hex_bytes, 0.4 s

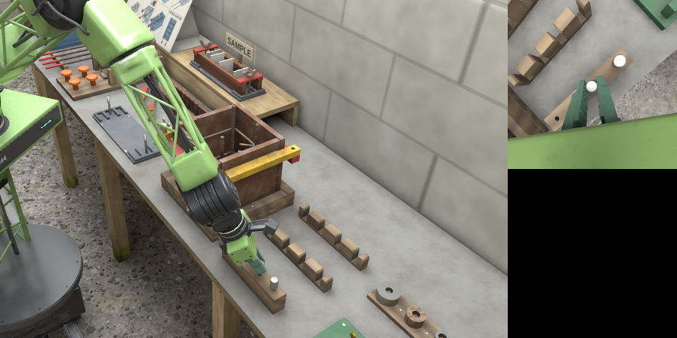R 59 879 782, 46 89 5, 11 0 -99, 16. Base. Camera 950, 3 61 79, 100 -5 0

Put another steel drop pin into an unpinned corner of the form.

97E803524800800800FEC800800800
